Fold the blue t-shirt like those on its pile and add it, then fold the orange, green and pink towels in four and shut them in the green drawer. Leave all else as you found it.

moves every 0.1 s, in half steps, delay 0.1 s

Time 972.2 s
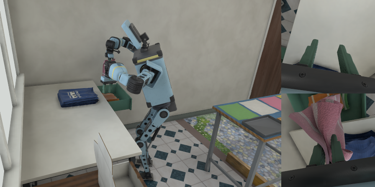C524 R431659794491597522539523411013e467613853 L444670651486599501423489437041e499628590

E500537
hold
hold
hold
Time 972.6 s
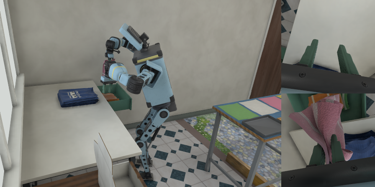C524 R431659794491597522539523411013e467613853 L444670651486599501423489437041e499628590

hold
hold
hold
hold
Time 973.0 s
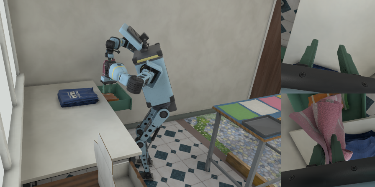C524 R431659794491597522539523411013e467613853 L444670651486599501423489437041e499628590

R500506510
R500512522
R501522534500500500500
R501528544
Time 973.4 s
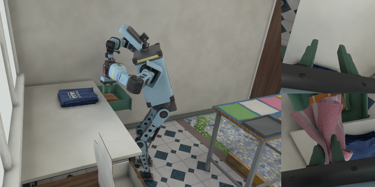C524 R431661797491597522539523411013e469614854 L444671651486599501423489437041e499628590

R501532548
R499532546502500502500
R497532546
R497532546
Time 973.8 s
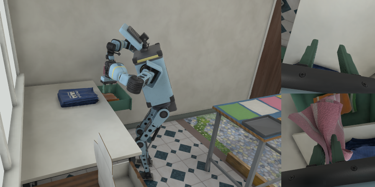C524 R431668806490597522540524411013e474619861 L444670651486599501423489437041e499628590

R495534544500500500500
R495534544
R493534544500500502500
R491534542502500502500e526510518
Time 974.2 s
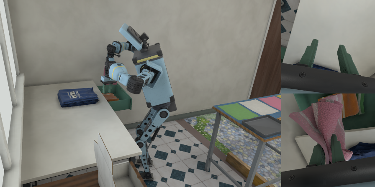C524 R430675816490597522540524412013e480625866 L444670651486599501423489437041e499628590

R489534542
R487534542
R487538542
R487536540502502502500
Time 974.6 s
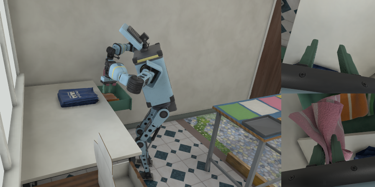C524 R428683825490597522541524412013e486628869 L444671651486599501423489437041e499628590

R489536538
R489538538
R487540538
R487542534
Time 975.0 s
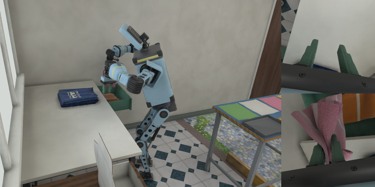C524 R425691833490597523541525412013e489631871 L444670651486599501423489437041e499628590

R489544530502502502500
R488546526
R490548524504500502500
R490548522
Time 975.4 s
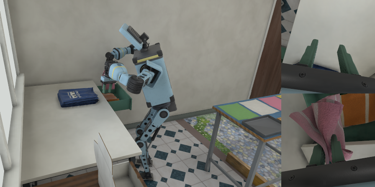C524 R422701840489597524540526412013e490634872 L444670651486599501423489437041e499628590

R494540514
R498530508
R498514504
R500504500
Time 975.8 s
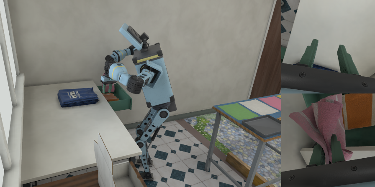C524 R421709842489596524540527413013e490637872 L444670651486599501423489437041e499628590

hold
hold
hold
R500498500502502502500
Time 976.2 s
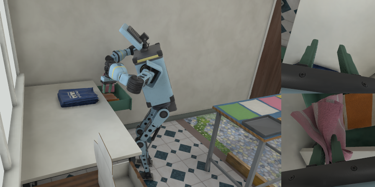C524 R421709842489596524541527413013e490637872 L444670651486599501423489437041e499628590

hold
hold
hold
hold
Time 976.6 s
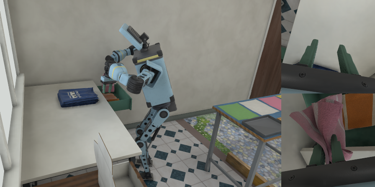C524 R421709842488596525540528413013e490637872 L444670651486599501423489437041e499628590

hold
hold
hold
hold
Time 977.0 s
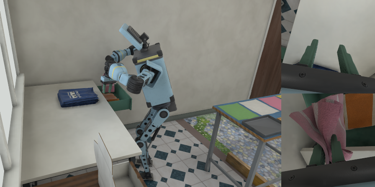C524 R421709842488596525540528413013e490637872 L444670651486599501423489437041e499628590

hold
hold
hold
R498508500502496500500
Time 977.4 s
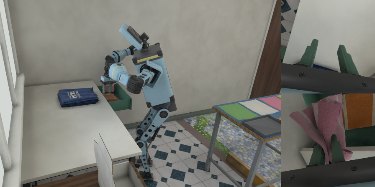C524 R421709842488596525540528413013e490637872 L444670651486599501423489437041e499628590

R498516498502490500500e498498500
R498524492504484502500e498500500
R500526488504482504500e496504498
R504526482506488502500
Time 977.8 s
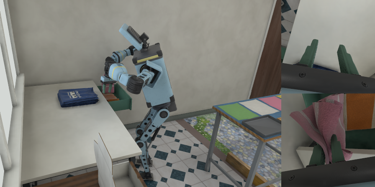C524 R421713841485596525547529417013e489637872 L444670651486599501423489437041e499628590

R508522478506494502500
R512516474506498504500
R514514472506500504500
R514512472506502504500
